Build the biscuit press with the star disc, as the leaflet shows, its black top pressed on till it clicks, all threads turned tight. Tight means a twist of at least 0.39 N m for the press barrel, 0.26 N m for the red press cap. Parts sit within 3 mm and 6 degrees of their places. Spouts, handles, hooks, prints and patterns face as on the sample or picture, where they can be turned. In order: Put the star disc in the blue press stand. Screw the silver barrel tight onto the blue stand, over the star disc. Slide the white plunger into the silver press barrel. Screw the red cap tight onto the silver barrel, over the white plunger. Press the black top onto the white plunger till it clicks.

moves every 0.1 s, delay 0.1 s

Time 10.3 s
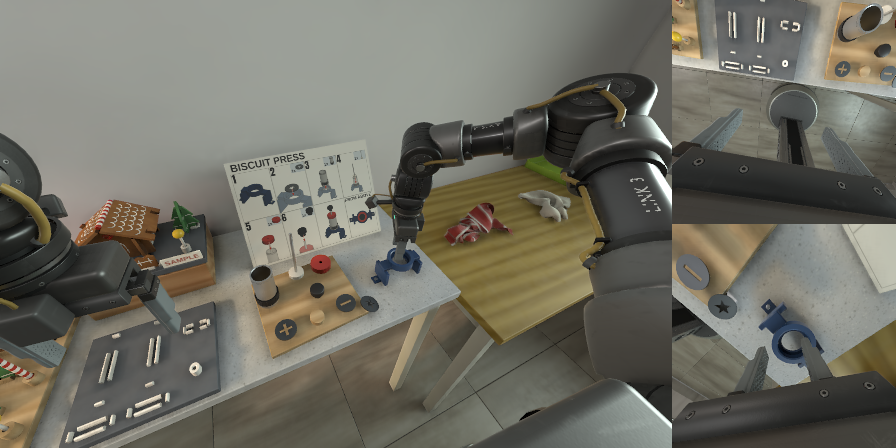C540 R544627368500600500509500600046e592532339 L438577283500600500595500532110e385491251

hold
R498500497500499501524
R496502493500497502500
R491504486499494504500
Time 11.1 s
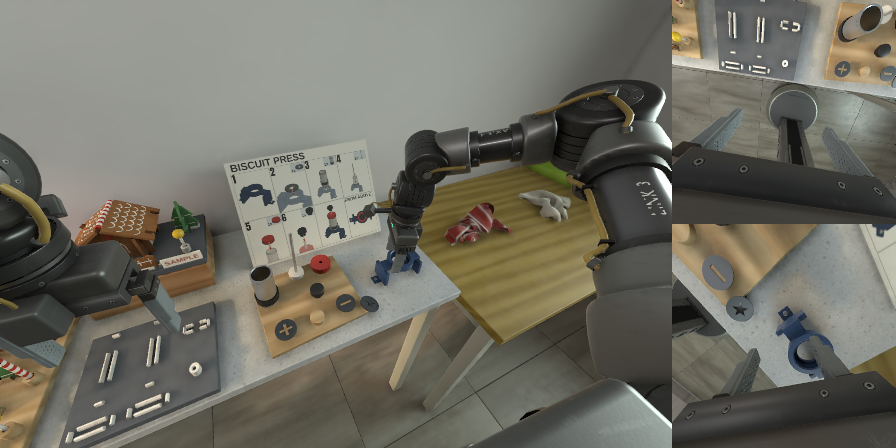C540 R538629359490599497494502600070e597536339 L438577283500600500595500532110e385491251

R480513469497484511500
R481517472498485511500
R484519478499486510500
R488522485499488508500
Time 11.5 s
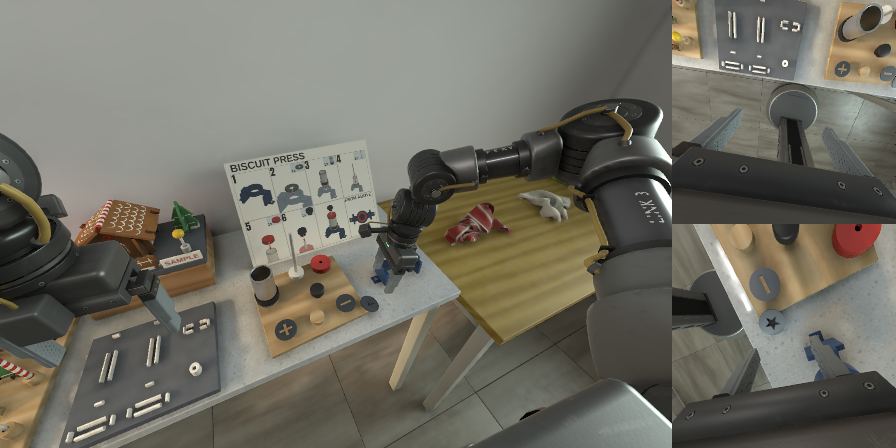C540 R531634348479597492475503597070e600540339 L438577283500600500595500532110e385491251

R491523490499491507500
R494520495500494505500e500513502
R497515496500496503500
R498508499500498502500
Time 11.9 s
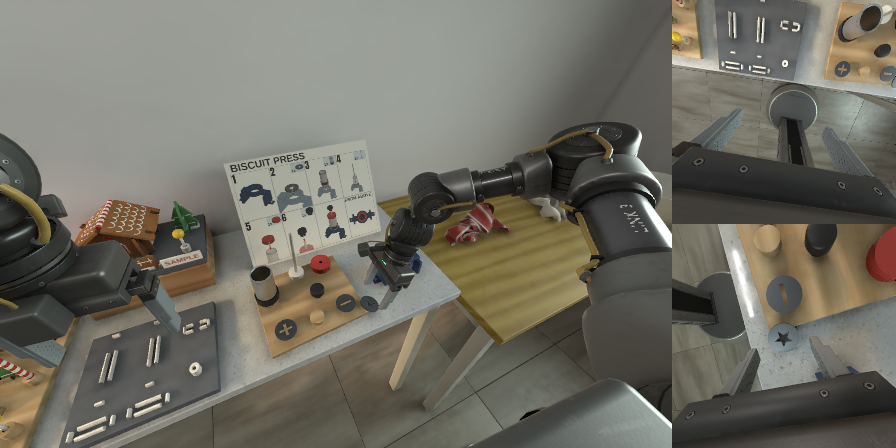C540 R527644343471595487461500592070e600549340 L438578283500600500595500532110e385491251

hold
hold
hold
hold
hold
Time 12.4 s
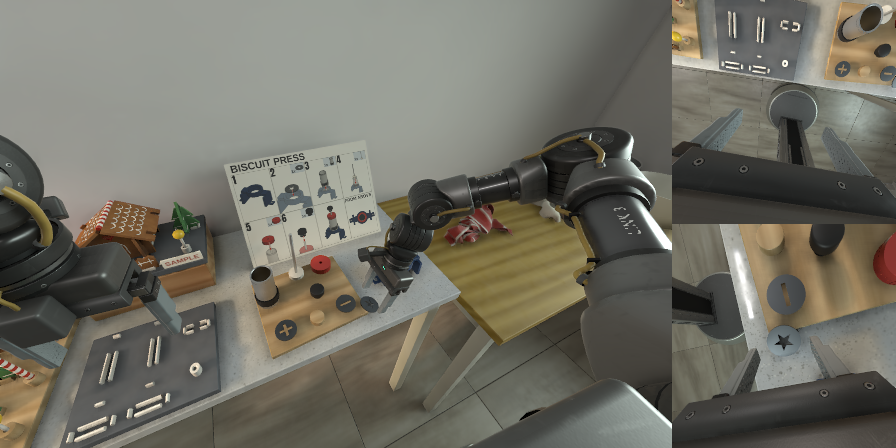C540 R526646343470594487460500592070e600550340 L438578283500600500595500532110e385491252

hold
R499502499
R498504499500499500500
R496509498500498500500
R495512498
R496511498
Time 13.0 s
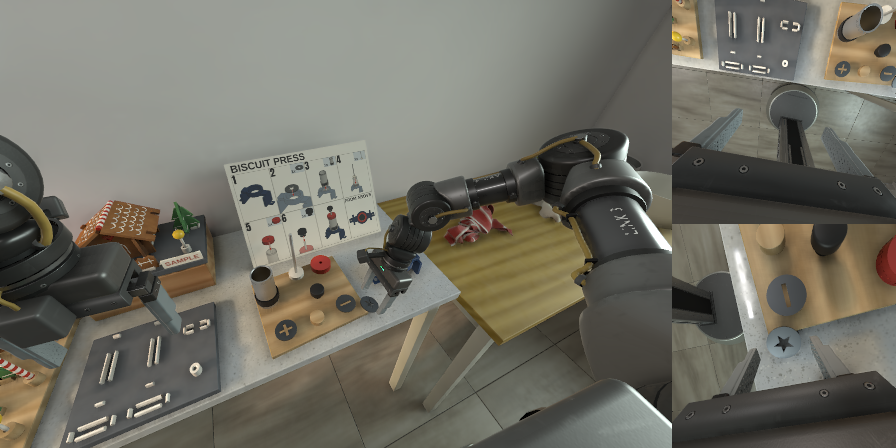C540 R525648343470594486459500591070e598552341 L438578283500600500595500532110e385491252

R498507499500499500500
hold
hold
R500500500
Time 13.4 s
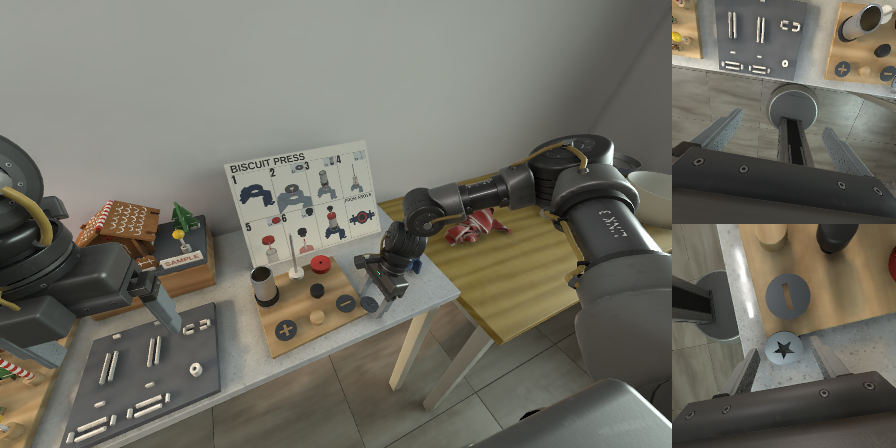C540 R525651343470594486458500591070e597553341 L438578283500600500595500532110e385491251

R500500500500500500476
hold
hold
hold
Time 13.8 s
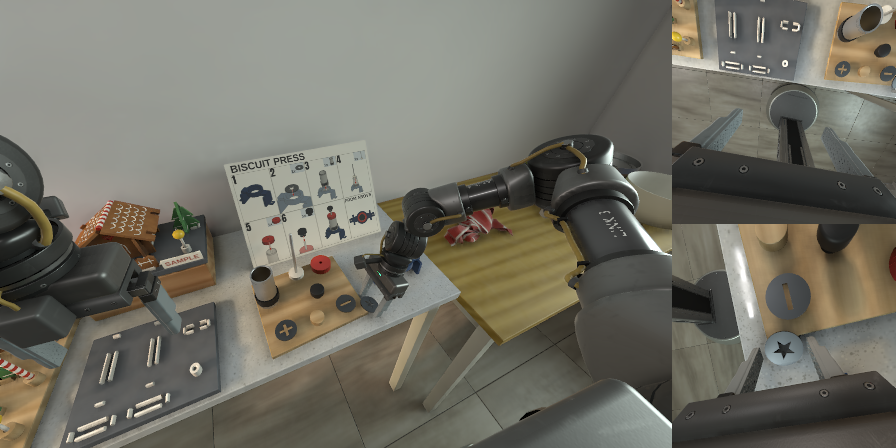C540 R525651343470594486458500591055e597553341 L438578283500600500595500532110e385491251

hold
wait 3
R500497500
R502492501501498500500
R503484502503496497500
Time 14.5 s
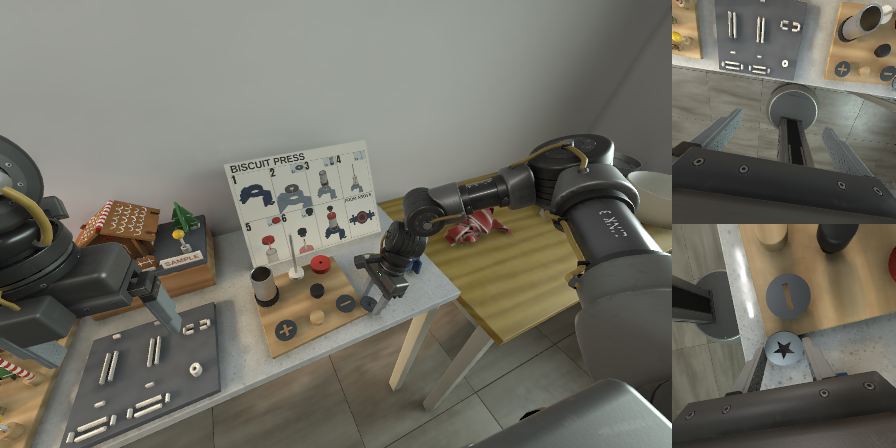C540 R525650343470594486457500591050e598553341 L438578283500600500595500532110e385491251

R505477503505494494500
R507468507506491493500
R511463512506489492500
R516462520506486492500
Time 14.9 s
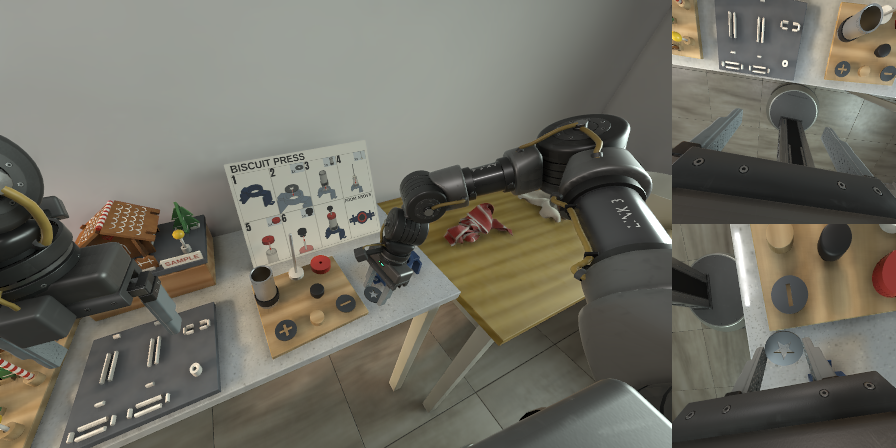C540 R527640345478597490449497586050e596545341 L439578283500600500595500532110e385491252

R522467527507485492500e495466493
R528475535506484492500
R531482538506483492500
R530490538505485491500e497496500
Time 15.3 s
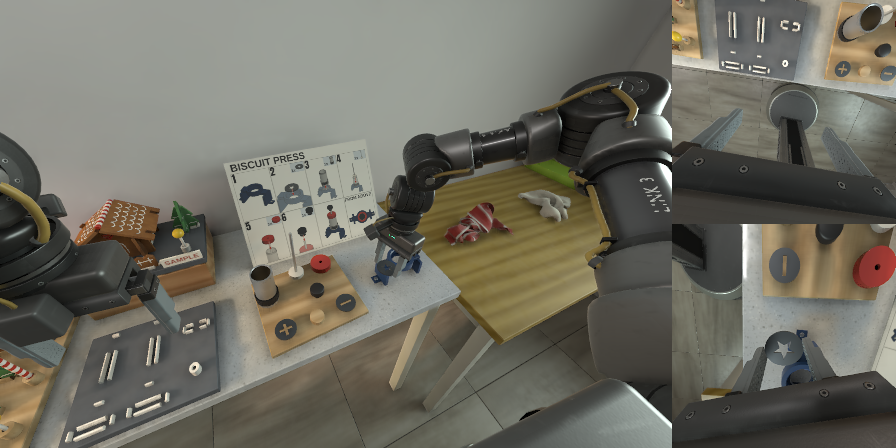C540 R537627356490599495431497573050e595532339 L438577283500600500595500532110e385491251

R528497535505487491500e495503503
R522504527503490494500
R517507520502492498500
R510509511501494500500
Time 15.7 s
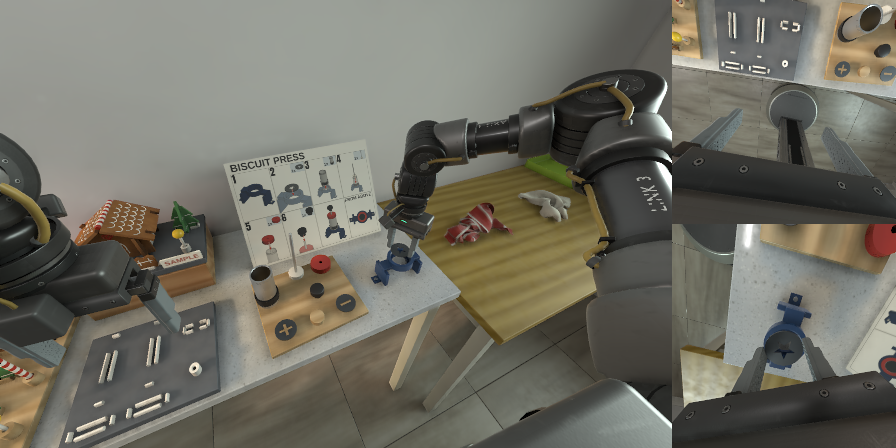C540 R547626369500600500420500559050e594531339 L438577283500600500595500532110e385491251

R504508505
R501505501
R500502500500500500500
hold
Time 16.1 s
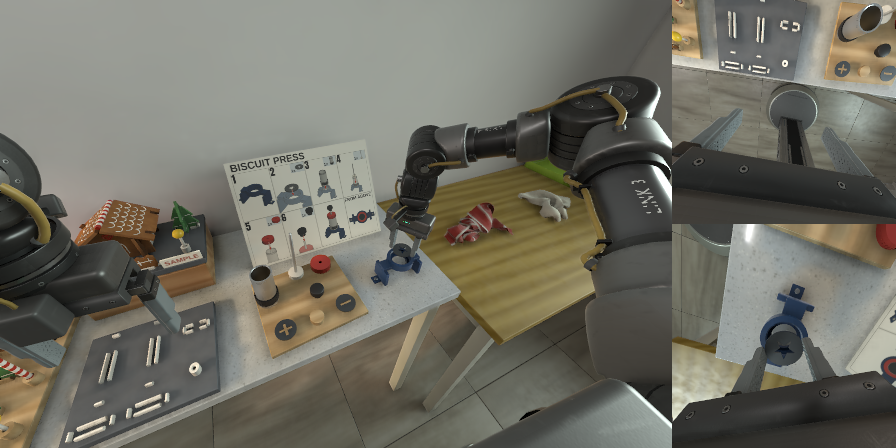C540 R549629371500600500417500556050e594533339 L438577283500600500595500532110e385491251

hold
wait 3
R499501500
R499503499
R499506499
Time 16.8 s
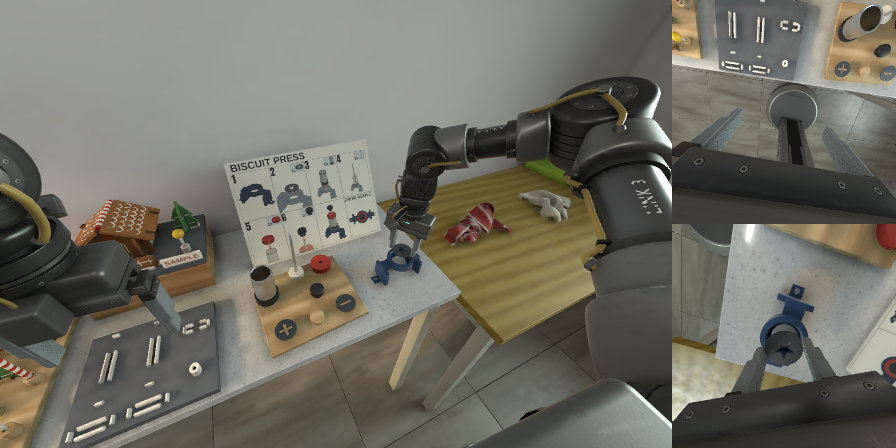C540 R549629371500600500417500556050e594534339 L438577283500600500595500532110e385491251

R500508499
R500510500
R500510500
R500508500
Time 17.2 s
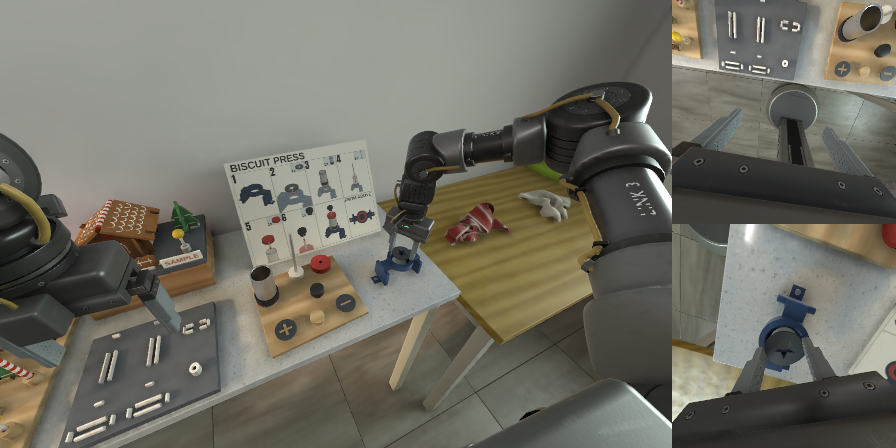C540 R548632371500600500417500556050e594535340 L438577283500600500595500532110e385491251

R500505500500500500513
hold
hold
hold
